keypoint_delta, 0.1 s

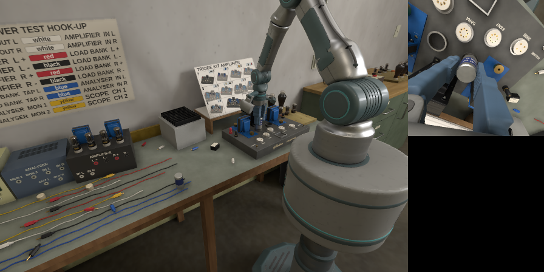R 260 496 1014, 0 100 0, -67 0 -75, 33. Base. Camera 589, -3 49 87, 100 7 0

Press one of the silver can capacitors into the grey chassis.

R500506500478501475522501524 B500500500
